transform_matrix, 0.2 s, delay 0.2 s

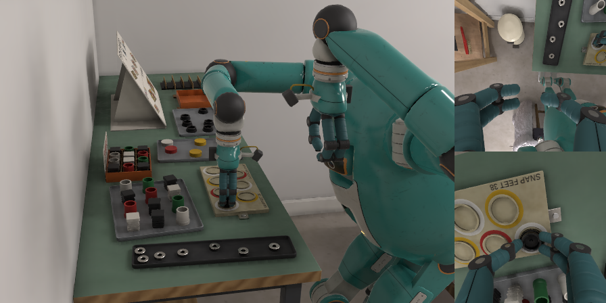R 438 7 33, 1 0 -100, 15 99 0, 25, tips 0 -21 145, 12 22 147, -12 21 146. L 320 301 267, 0 0 -100, 0 -100 0, 29, tips 0 23 129, 12 -22 131, -12 -22 131. Base. Camera 665 1118 651, -18 -90 -40, -98 19 2
right matrix: -0.989 0.150 0.012 0.438 0.150 0.989 0.001 0.007 -0.012 0.003 -1.000 0.033; gripper: 0.025; thumb: 0.000 -0.021 0.145; index: 0.012 0.022 0.147; middle: -0.012 0.021 0.146
left matrix: 1.000 0.001 0.000 0.320 0.001 -1.000 -0.001 0.301 0.000 0.001 -1.000 0.267; gripper: 0.029; thumb: 0.000 0.023 0.129; index: 0.012 -0.022 0.131; middle: -0.012 -0.022 0.131
base: 0.000 0.000 0.000

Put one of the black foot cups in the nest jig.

right matrix: -0.989 0.150 0.012 0.439 0.150 0.989 0.001 0.007 -0.012 0.003 -1.000 0.034; gripper: 0.033; thumb: 0.000 -0.024 0.145; index: 0.012 0.026 0.147; middle: -0.012 0.025 0.146
left matrix: 1.000 0.001 0.000 0.320 0.001 -1.000 0.000 0.301 0.000 0.000 -1.000 0.267; gripper: 0.028; index: 0.012 -0.023 0.130; middle: -0.012 -0.023 0.130
